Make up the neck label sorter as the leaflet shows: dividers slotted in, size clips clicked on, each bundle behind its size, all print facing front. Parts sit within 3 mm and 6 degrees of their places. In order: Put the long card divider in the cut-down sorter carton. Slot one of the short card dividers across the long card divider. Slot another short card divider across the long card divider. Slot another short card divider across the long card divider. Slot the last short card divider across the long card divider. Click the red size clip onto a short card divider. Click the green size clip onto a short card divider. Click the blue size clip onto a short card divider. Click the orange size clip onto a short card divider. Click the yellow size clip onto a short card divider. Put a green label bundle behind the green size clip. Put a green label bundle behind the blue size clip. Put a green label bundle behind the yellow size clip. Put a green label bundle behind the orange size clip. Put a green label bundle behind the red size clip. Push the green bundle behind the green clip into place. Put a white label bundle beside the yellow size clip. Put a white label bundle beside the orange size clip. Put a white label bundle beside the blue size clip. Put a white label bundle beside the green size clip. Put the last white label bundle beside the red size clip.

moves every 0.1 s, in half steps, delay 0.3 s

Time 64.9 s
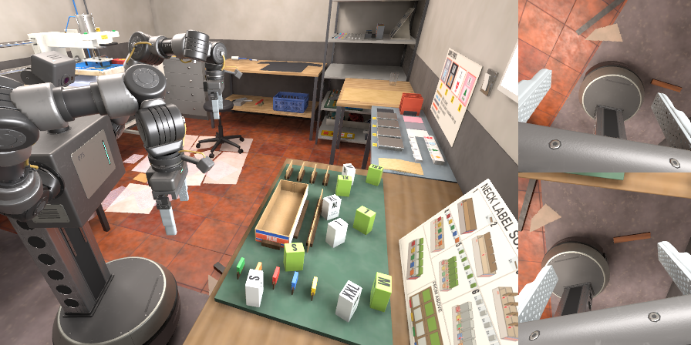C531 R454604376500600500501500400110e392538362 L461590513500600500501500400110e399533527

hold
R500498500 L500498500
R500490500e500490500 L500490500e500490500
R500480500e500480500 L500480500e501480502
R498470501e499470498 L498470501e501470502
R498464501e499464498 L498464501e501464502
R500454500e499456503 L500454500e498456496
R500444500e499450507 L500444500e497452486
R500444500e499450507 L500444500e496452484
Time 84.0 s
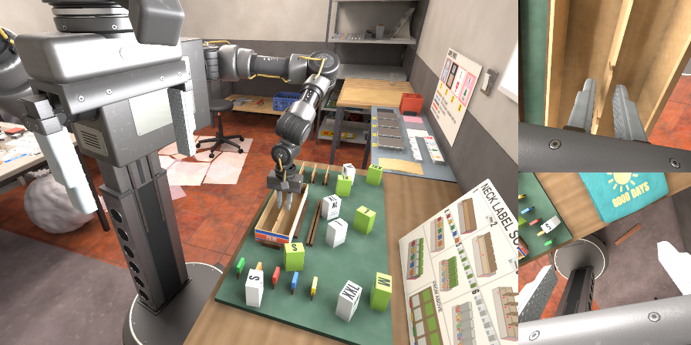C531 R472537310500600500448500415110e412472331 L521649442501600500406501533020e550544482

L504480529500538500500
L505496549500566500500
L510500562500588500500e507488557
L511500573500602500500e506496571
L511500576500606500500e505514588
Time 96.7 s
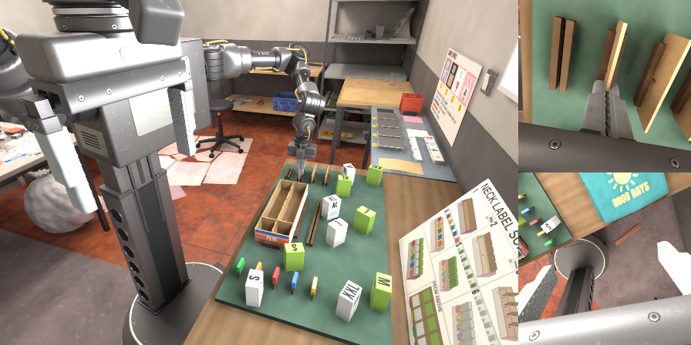C531 R472537310500600500448500415110e412472330 L543652502500600500595500467002e537548552

L498422492500494500500
L490424469500480500500
L483446441501462502500e529470451
L473472406501440502500
L467490382501424502500
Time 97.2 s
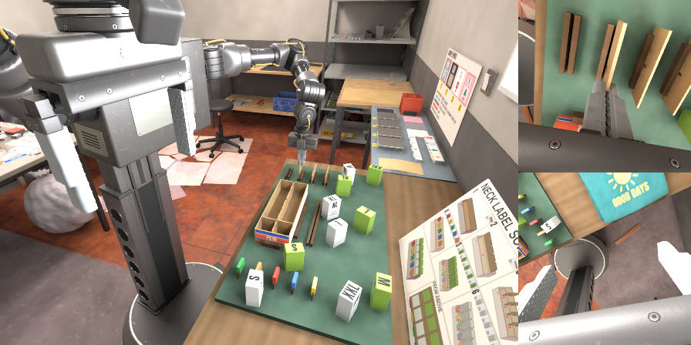C531 R472537310500600500448500415110e413472330 L542638500501600499596499472002e536542554

L461498369500416500500
L460500368500412500500e549498348
L461500369500412500500
L460504368500412500500
L460508368500412500500
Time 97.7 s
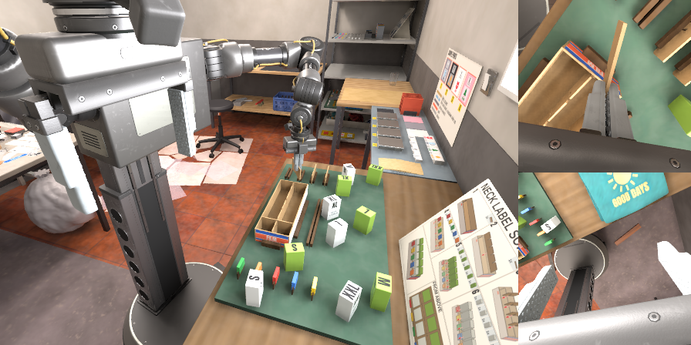C531 R472537310500600500448500415110e412472330 L534634473500600501595500533002e549540525

L462508371500416500500
L465510387498424501500e492510378
L472510408497438499500e488500400
L484506443497460499500e490488438
L493502474499480498500e494488467
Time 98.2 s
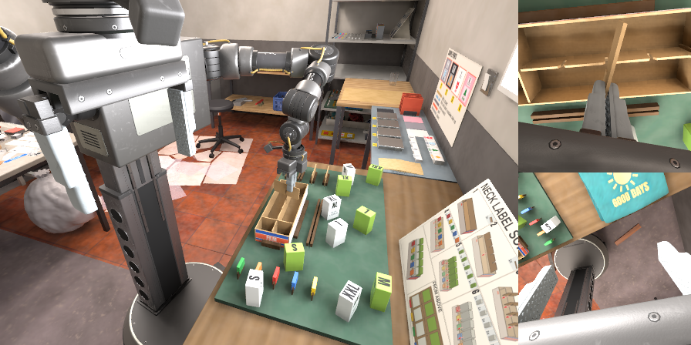C531 R472537310500600500448500415110e412471330 L525636441499600501550499587002e552542489

L499500494e500492491
Le497500495
hold
hold
L500502500
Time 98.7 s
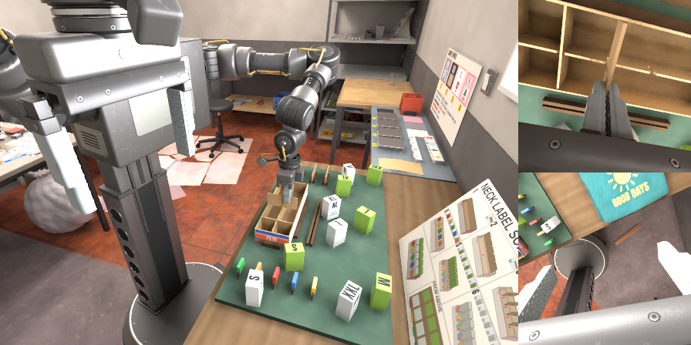C531 R472537310500600500448500415110e412472330 L523637433500600500533500595002e550541480

L500508500
L501518502
L499528503
L501538502498500501500
L500544500
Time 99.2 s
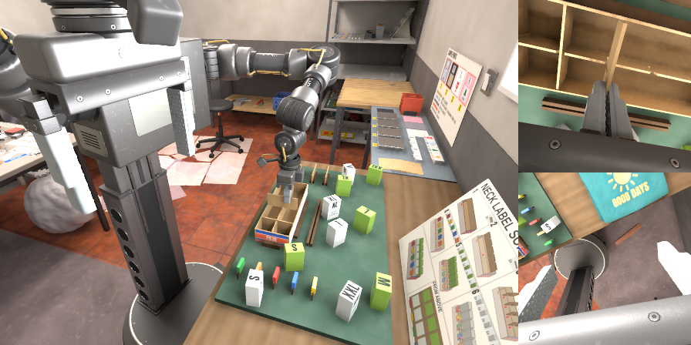C531 R472537310500600500448500415110e412472330 L523638433500600500533500595002e550542480

L500548500
L500542500
L500534500500500500500
L500520500
hold
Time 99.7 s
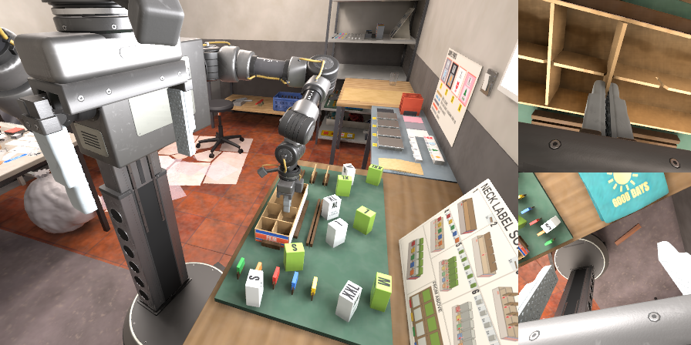C531 R472537310500600500448500415110e412472330 L523649434499600500533500595002e550550480

hold
hold
hold
hold
L498504501500500500518
hold
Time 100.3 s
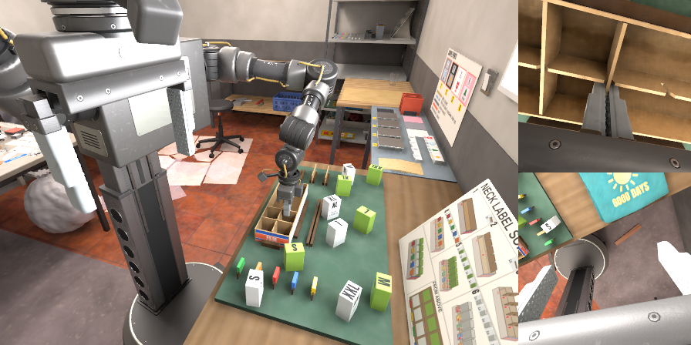C531 R472537310500600500448500415110e412472330 L523651434500600500533500595002e549552479

hold
hold
L500494500
L500482500
L500466500e504472503
L501450502e505458504
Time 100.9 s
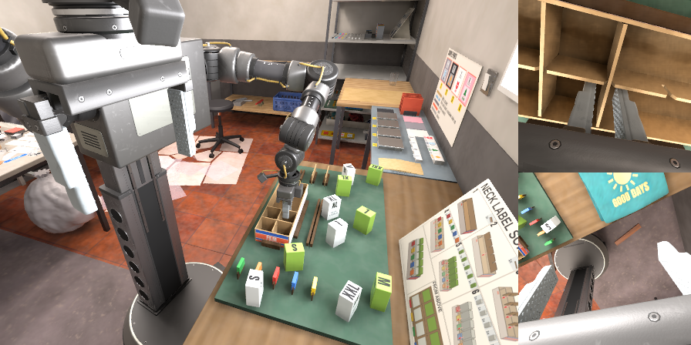C531 R472537310500600500448500415110e412472330 L523652434499600500533500595020e549552479

L503448505500504500500e506456511
L510462519500514500500e507468526
L521482543500530500500e509476543
L538494573500550500500e511482578
L549500598500568500500
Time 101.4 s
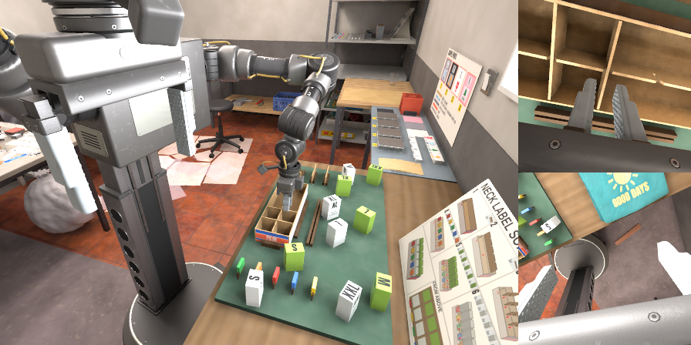C531 R472537310500600500448500415110e412472330 L523642434500600500534500594020e550544482

L559498612500578500500
L558502619500582500500
L560502618500582500500
L560504618500584500500e480488626
L559506616502584499500e473500620
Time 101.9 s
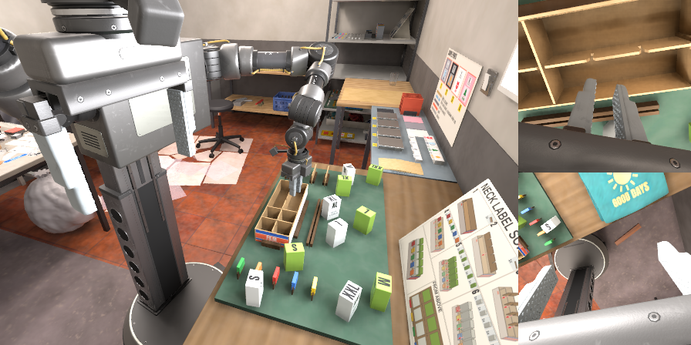C531 R472537310500600500448500415110e412472330 L534641455500600500576500565020e552540508

L559508616500584500500e465510618
L556512615500580500500
L551510602500572500500
Re502500499 L538508573500554500500e471508561
L523504544502534499500e478514536
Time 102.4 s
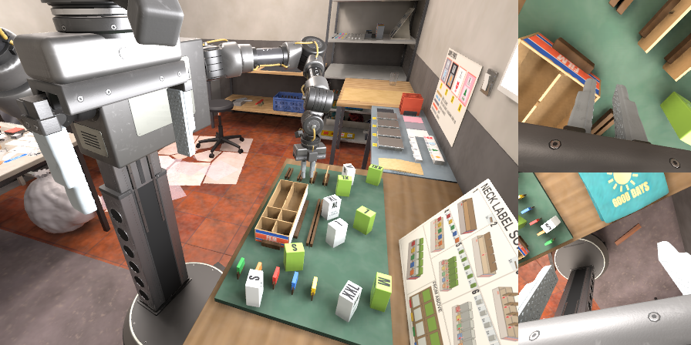C531 R472537310500600500448500415110e412472330 L548642484499600500600501501020e545541538

L510502519502516499500
hold
hold
hold
L500502500
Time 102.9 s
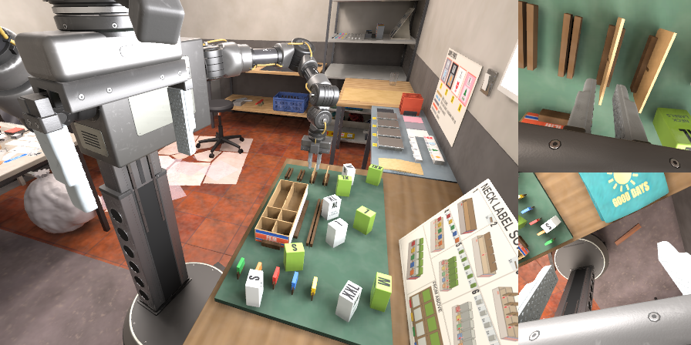C531 R472537310500600500448500415110e412472330 L555644498500600500594501467020e541543547

L500512500499500498500
L500524500
L498538501
L500542500
L501532502
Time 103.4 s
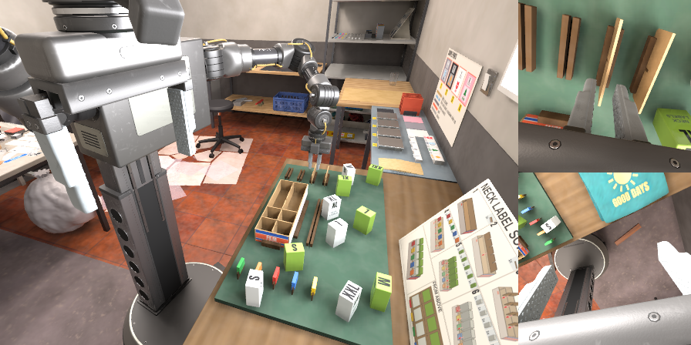C531 R472537310500600500448500415110e412472330 L555645498500600500594500467020e541544547

hold
hold
hold
hold
hold
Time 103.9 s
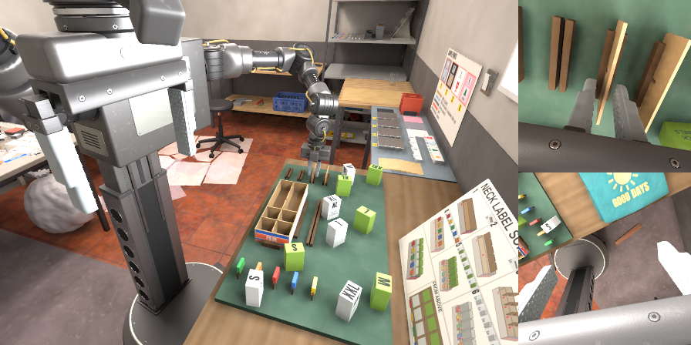C531 R472537310500600500448500415110e412472330 L556652498500600500595500467020e541547545

L500500500500500500480
hold
hold
hold
L500492500
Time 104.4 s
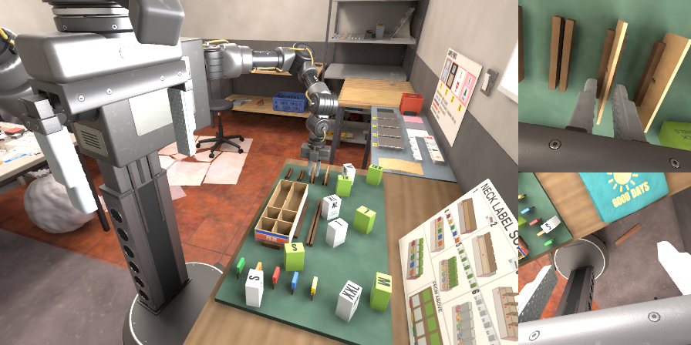C531 R472537310500600500448500415110e412472330 L556652498500600500595500467004e541547545

L500478500
L499454498
L497428499
L493420488500490500500
L481434469500472500500
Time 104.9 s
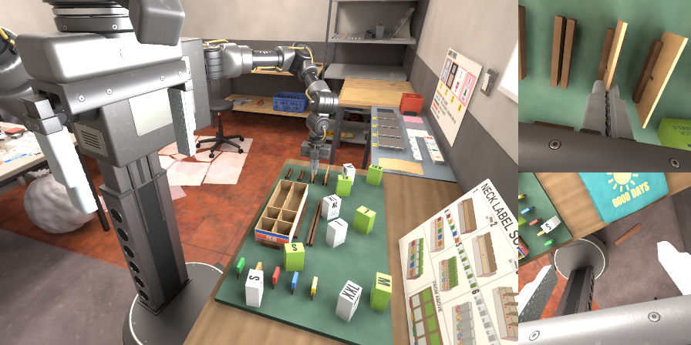C531 R472537310500600500448500415110e412472330 L555648498500600500595500467002e541545547

L467462441501446502500e522478457
L452484408501420502500
L442496390501404502500
L435500381500396500500
L433502382500394500500
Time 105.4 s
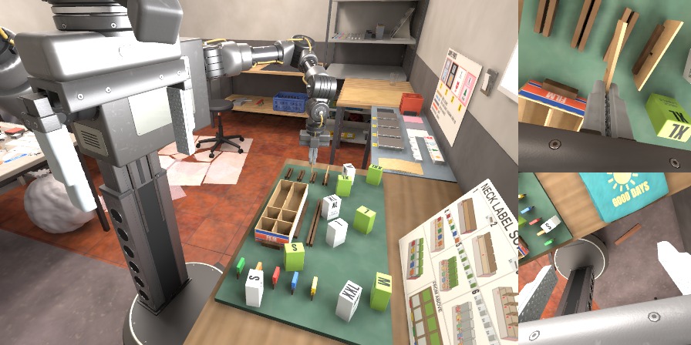C531 R472537310500600500448500415110e412472330 L550635488500600500600500500002e544539541

L431504382498392501500e531512366
L437508389498396501500e521512367
L442510397498406501500e511510379
L457510423500430500500
L477504456500458500500
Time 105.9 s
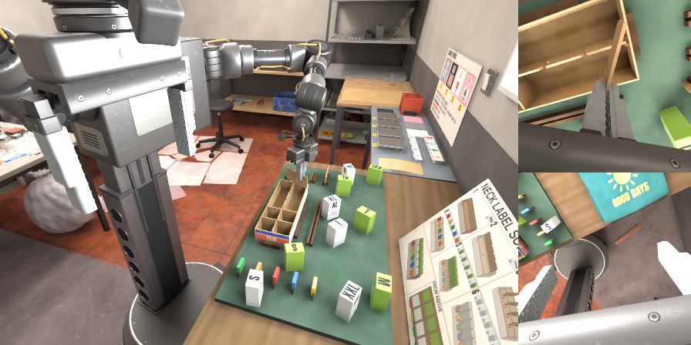C531 R472537310500600500448500415110e412471330 L534635459500600500563500578002e552541510

L491502482500480500500e500496478
L496502497e500492491
hold
hold
hold
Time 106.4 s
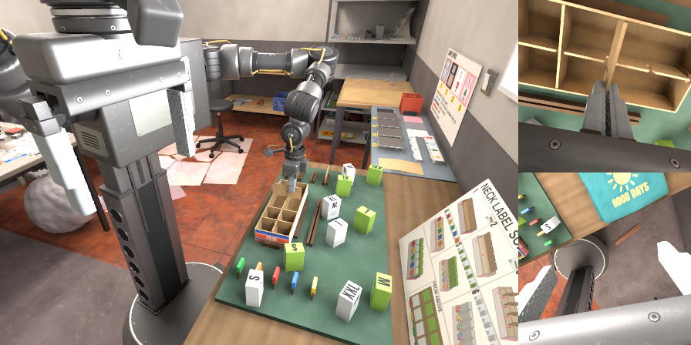C531 R472537310500600500448500415110e413472330 L528637448500600501533500595002e552542496

L499508498
L499516498498500501500
L500530500
L501538502
L499546503
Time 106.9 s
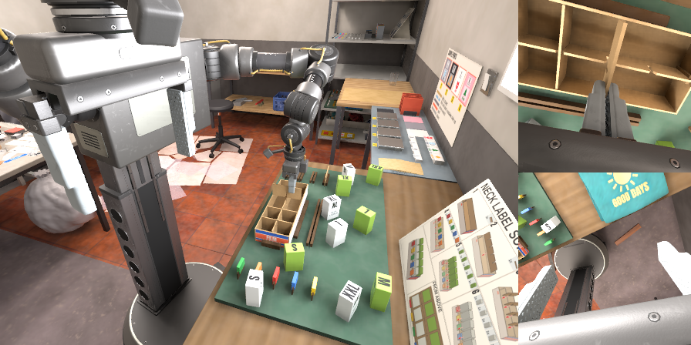C531 R472537310500600500448500415110e413472330 L527638447499600500533500594002e552543496

L500546500
L500542500
L500534500
L500518500
hold
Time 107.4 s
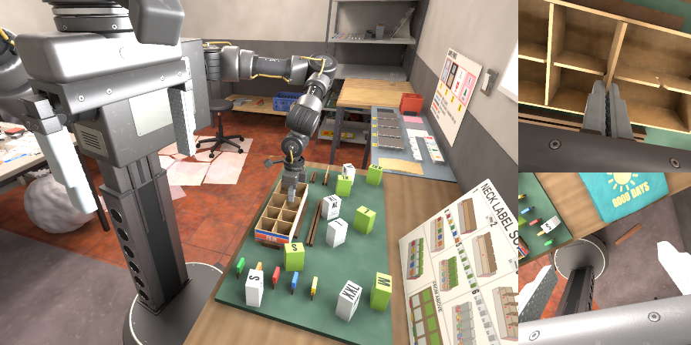C531 R472537310500600500448500415110e413472330 L528649447499600500533500594002e552551496

hold
hold
L500502500500500500518
hold
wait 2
L500500500
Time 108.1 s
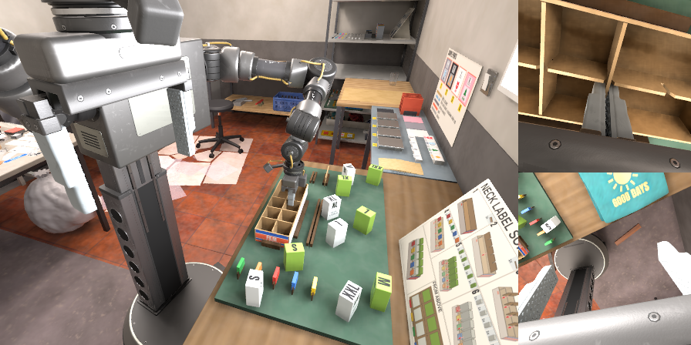C531 R472537310500600500448500415110e413472330 L528651448499600500533500594005e552553495

hold
L500494500
L500480500
L500464500
L500450500
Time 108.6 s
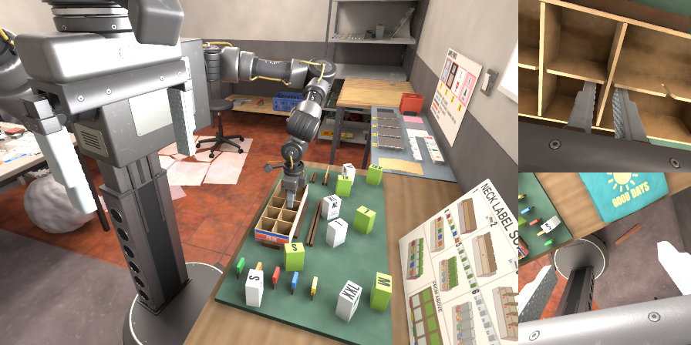C531 R472537310500600500448500415110e413472330 L528651448499600500533500594020e552553495

L506452508500508500500
L518468522500522500500e501468524
L538488546502542499500e502476551
Re502500504 L561498572500568500500e499480584
L580500591500586500500
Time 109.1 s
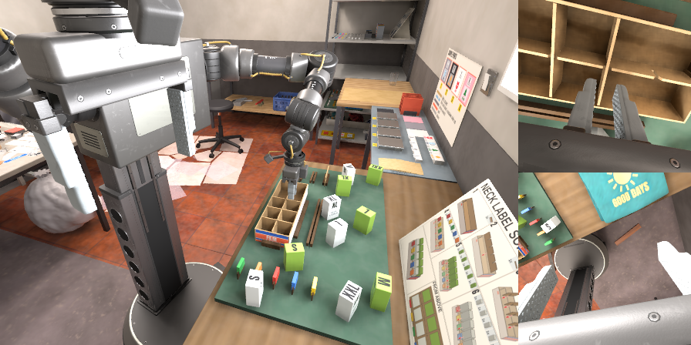C531 R472537310500600500448500415110e413472330 L529641449500600500539501592020e552546499

L589500600500596500500
L587502601500600500500
L588504603500602500500
L586506599500600500500e478484582
L583510594500596500500e479492563
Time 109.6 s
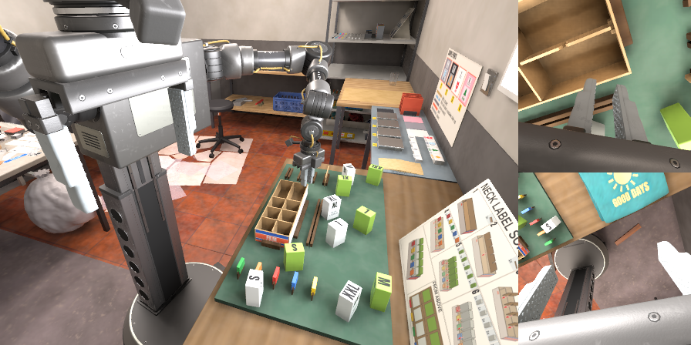C531 R472537310500600500448500415110e413472331 L547641470499600500589500546020e550542522

L572510582499582498500e481502553
L553508562499562498500e486510541
L532504535501538497500e492506520
L514500513502516499500e500504504
L502500504
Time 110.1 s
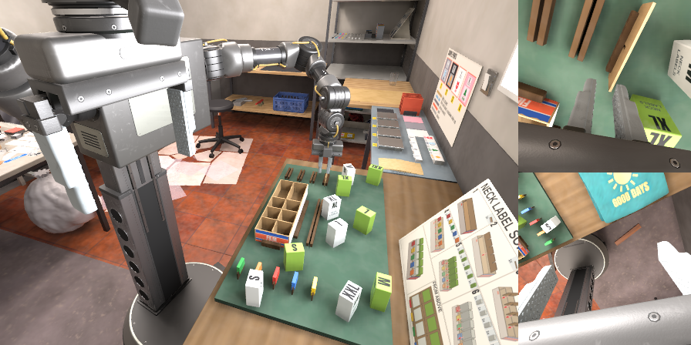C531 R472537310500600500448500415110e412472330 L566643492500600499597500474020e545541538

hold
hold
L500512500
L500526500
L500542500500502500500
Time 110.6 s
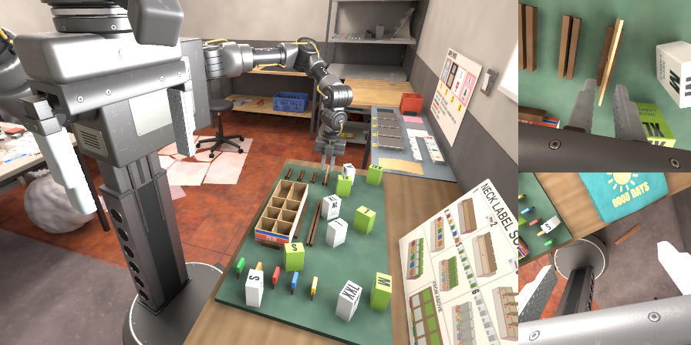C531 R472537310500600500448500415110e412472330 L568643493500600500595500468020e544541539

L501544497
L500532500
hold
hold
hold
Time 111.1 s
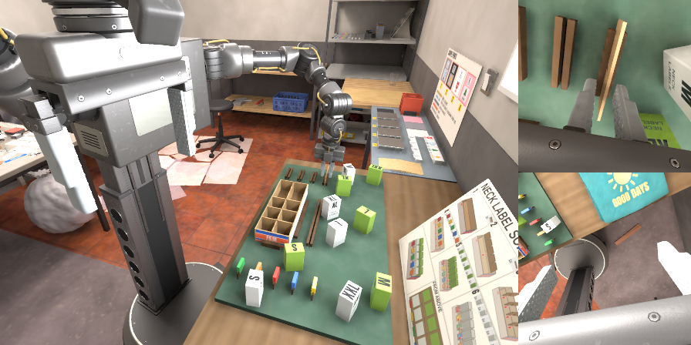C531 R472537310500600500448500415110e412472330 L568652493500600500594501467020e545546537

hold
L500500500500500500480
hold
L500500500
hold
hold
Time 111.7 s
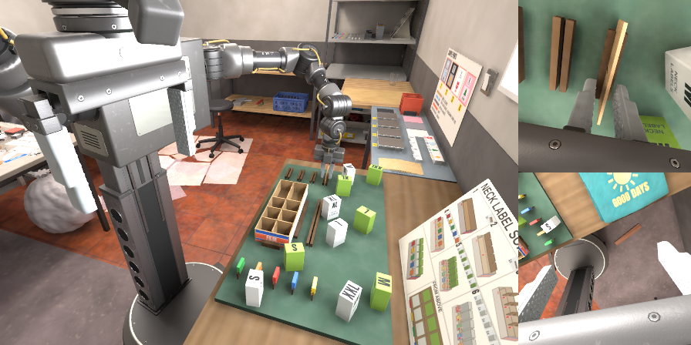C531 R472537310500600500448500415110e412472330 L568652493500600500594500467019e545546537

hold
L499494498
L499482498
L500462500
L498438501500498500500
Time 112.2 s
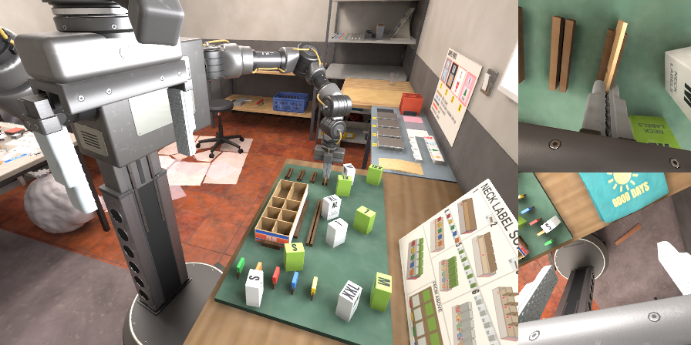C531 R472537310500600500448500415110e412472330 L568652493500600500594500467002e545546537

L493424495500490500500
L478430480500472500500
L458454463500448500500
L436478443501422502500e512488471
L422492428501402502500
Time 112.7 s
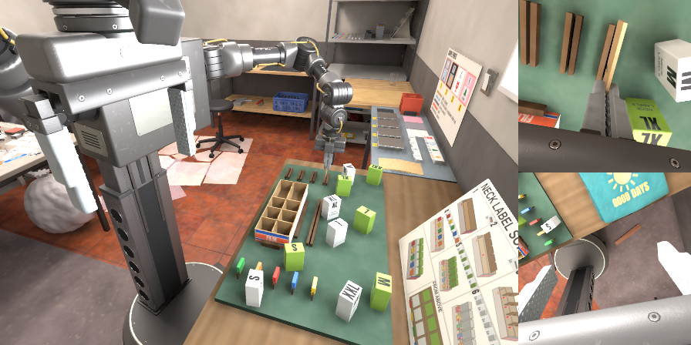C531 R472537310500600500448500415110e412472330 L566638492500600500597499475002e544539541

L416500422501392502500
L413502421500388500500
L412504422500388500500
L416506427500394500500e522512418
L429508438500410500500e517512421
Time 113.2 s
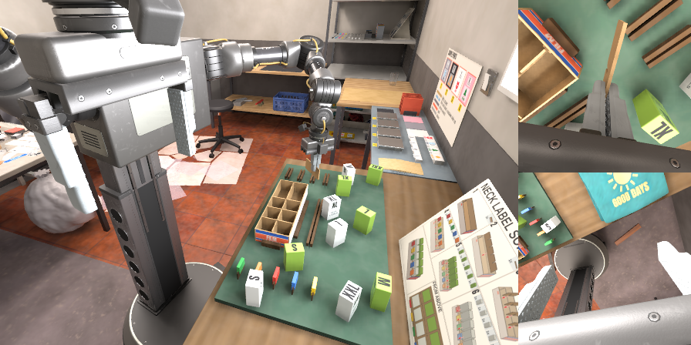C531 R472537310500600500448500415110e412472330 L548635475500600501586500552002e548540529

L448508453498432501500e510510438
L470506473498460501500
L488504490499482503500
L497502499501494502500
L500500500500498500500
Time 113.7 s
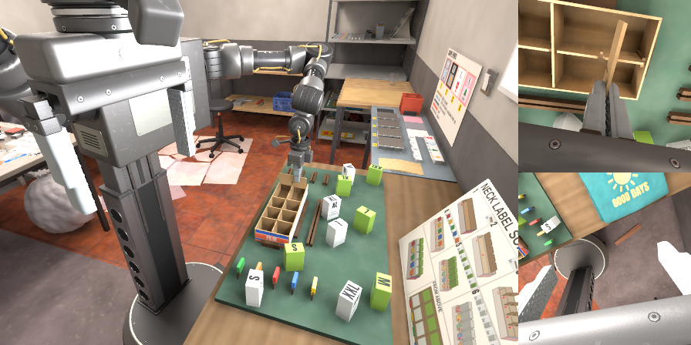C531 R472537309500600500448500415110e413472330 L533637462500600500535500594002e552543513

hold
hold
L498508501
L498518501
L498532501
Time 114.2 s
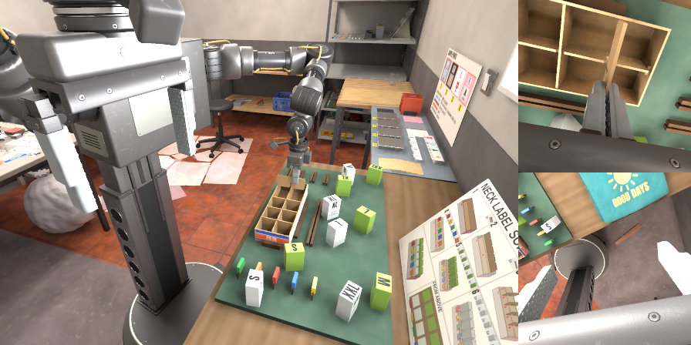C531 R472537310500600500448500415110e412472330 L532637461500600500533500595002e552543513

L500538500
L500546500
L500546500
L499542503
L500534500
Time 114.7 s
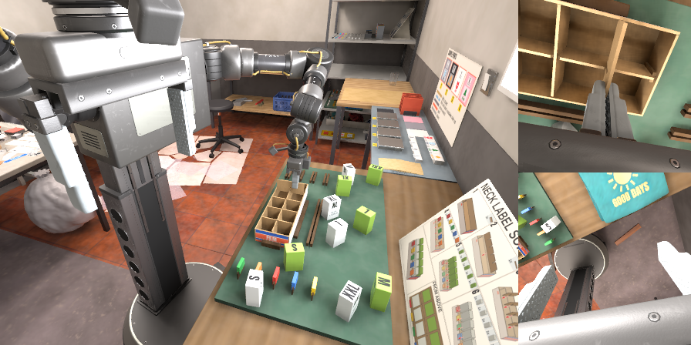C531 R472537310500600500448500415110e412472330 L532644461499600500533500595002e552548512

L498520501
L500508500
hold
hold
hold
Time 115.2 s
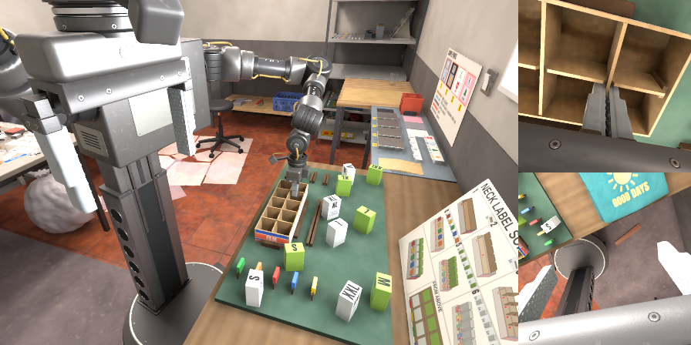C531 R472537310500600500448500415110e412472330 L532651461500600500533500594002e551553511

L500502500500500500522
hold
hold
hold
hold
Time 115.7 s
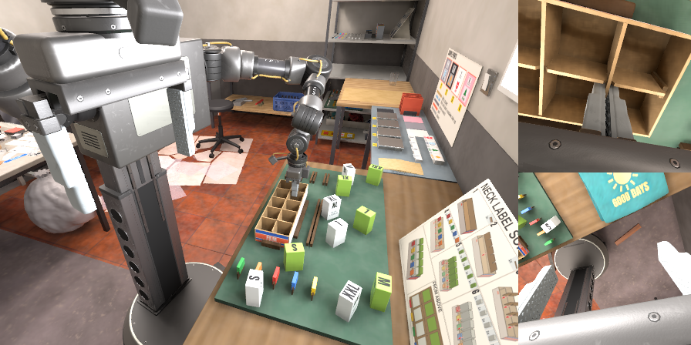C531 R472537310500600500448500415110e412472330 L532651461500600500533500594016e551553511

hold
L500492500
L500478500
L500458500
L500434500
L496432488500494500500e504448491
L491446466500484500500
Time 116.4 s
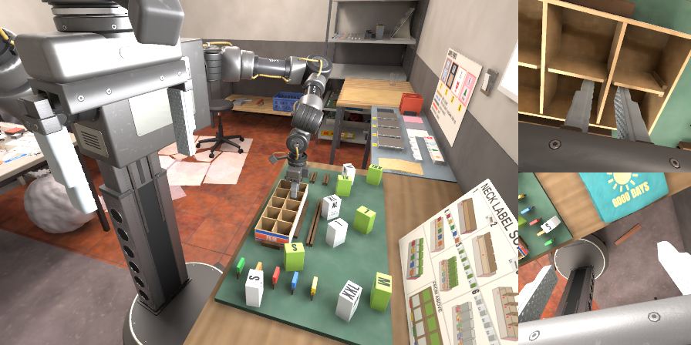C531 R472537310500600500448500415110e412472330 L532649461500600500533500595024e551551512

L483472434501468502500
L476488399501450502500e503478385
L472498377502438499500e495484358
L467500368502434499500e485496356
L464500367500432500500e477510365
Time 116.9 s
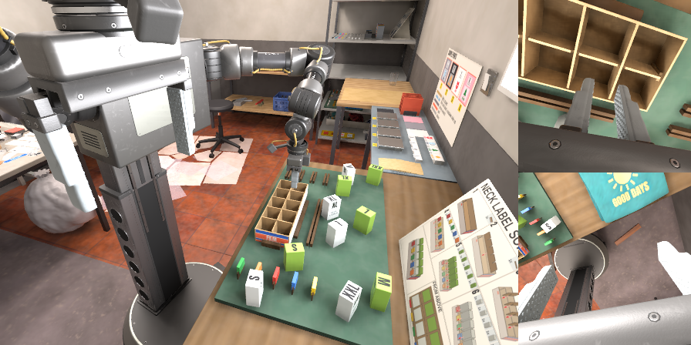C531 R472537310500600500447500415110e412472330 L530637453499600500518500598024e552542500

L465498365497432499500e468510370
L467498368499432498500e457496371
L466500367500432500500e447496374
L468498366500432500500e441500380
L466500367498432501500e434498388
